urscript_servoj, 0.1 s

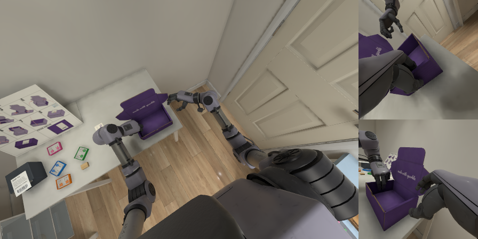R joints -1 15 111 68 -60 -24, 485 -156 921, 12 62 -77, 79 41 45, 52, tips 15 13 124, 24 80 125, 5 80 125, -11 40 66, -27 37 59. L joints 16 -7 92 35 -99 -83, 485 107 837, 12 -7 -99, 2 100 -7, 3, tips 15 -38 123, 21 -56 125, 5 -56 125, -12 -43 56, -28 -40 52. Torso joints 578. Base. Camera 205 -27 1583, 27 -16 -95, -52 -86 0
servoj([-0.0135, 0.2654, 1.9371, 1.1796, -1.0538, -0.4115]) # right
rq_move(116) # right
set_thumb([0.015, 0.013, 0.124]) # right
set_index([0.024, 0.080, 0.125]) # right
set_middle([0.005, 0.080, 0.125]) # right
set_ring([-0.011, 0.040, 0.066]) # right
set_little([-0.027, 0.037, 0.059]) # right
servoj([0.2744, -0.1217, 1.6006, 0.6074, -1.7195, -1.4558]) # left
rq_move(247) # left
set_thumb([0.015, -0.038, 0.123]) # left
set_index([0.021, -0.056, 0.125]) # left
set_middle([0.005, -0.056, 0.125]) # left
set_ring([-0.012, -0.043, 0.056]) # left
set_little([-0.028, -0.040, 0.052]) # left
set_torso([0.578])
set_base([0.000, 0.000, 0.0000])

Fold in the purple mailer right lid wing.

servoj([-0.0789, 0.2791, 1.9567, 1.1635, -0.8562, -0.2019]) # right
set_thumb([0.015, 0.014, 0.124]) # right
set_little([-0.027, 0.038, 0.059]) # right
servoj([0.2655, -0.1204, 1.5933, 0.6053, -1.7161, -1.4587]) # left
rq_move(255) # left
set_thumb([0.019, -0.067, 0.108]) # left
set_index([0.020, -0.039, 0.118]) # left
set_middle([0.005, -0.040, 0.116]) # left
set_little([-0.028, -0.040, 0.051]) # left
set_base([0.000, 0.000, 0.0001])
